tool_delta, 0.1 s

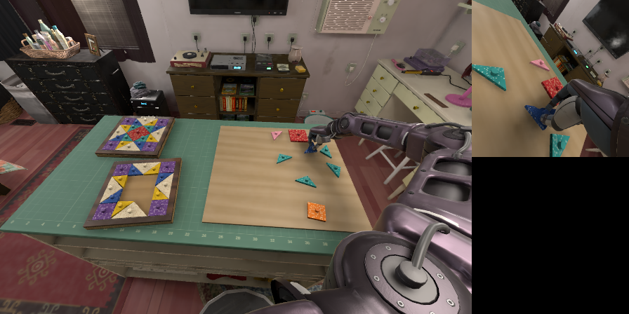R 306 517 531, 0 100 0, -35 0 94, 2, tips 13 29 104, 13 49 105, 6 37 61, -8 34 54, -18 33 49. Base. Head -28 48. Camera 1417, 0 74 67, 100 0 0

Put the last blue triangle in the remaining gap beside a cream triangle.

R530499473500500490499t500501500i500498500m500500500r500500500l500500500 B500500500
